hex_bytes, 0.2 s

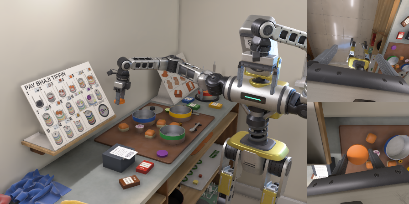R -183 703 1720, -15 99 4, 29 1 96, 57. L 364 421 1148, 0 100 0, -79 0 61, 110. Base. Camera 928, 0 38 92, 100 0 0

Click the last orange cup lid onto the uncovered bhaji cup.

84B914629782803B16923800800800800800800000800800800
